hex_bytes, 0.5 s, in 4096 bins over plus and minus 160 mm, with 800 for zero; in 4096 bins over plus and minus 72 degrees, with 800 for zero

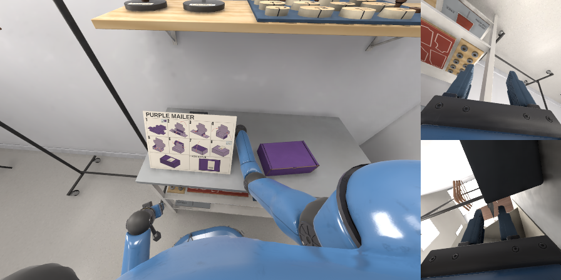R -51 596 574, -98 3 18, -1 98 -17, 29. L -272 748 161, -15 91 38, -93 0 -37, 62. Base. Head -12 52. Camera 1516, 0 78 62, 100 0 0

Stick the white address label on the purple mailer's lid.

800800800800800800FFF80080080080080080055E800800800800800
